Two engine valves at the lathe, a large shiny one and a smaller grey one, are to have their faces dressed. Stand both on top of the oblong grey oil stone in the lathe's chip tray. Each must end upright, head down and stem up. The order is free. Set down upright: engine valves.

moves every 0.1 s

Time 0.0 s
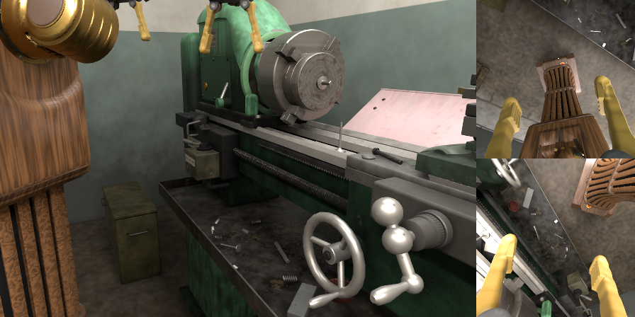C516 R494498437499600499405499531100e425412419 L424488497500600500595500469100e356421458

R499500499 L498500498
R502501499499498499500
R507504499498494499492
R515509501495487497500
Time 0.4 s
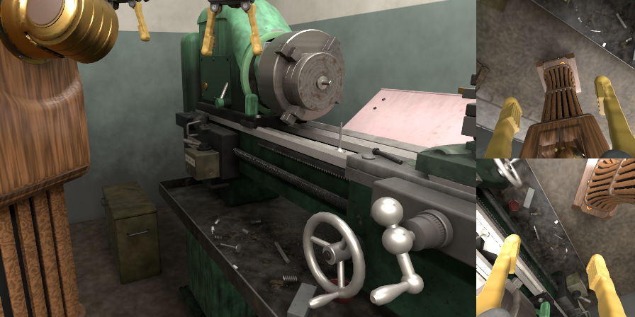C516 R495499437500600498404500527092e426413420 L423488497500600500595500469100e356421458

R525515503491480495492
R536523505487471493500
R545529508483464491491
R552534509481459490500e539529545
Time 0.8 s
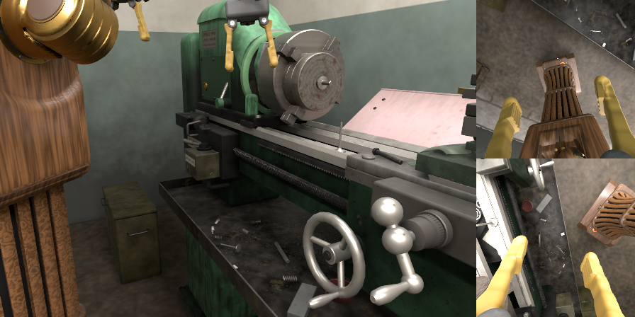C516 R507506440510598484401509494075e434415426 L424488497500600500595500469100e356421458

R555536510480456489491e537534547
R556536510480455489500e535537545
R557536511480454489491e533539543 L499499498
R557535511481454489500e531542541
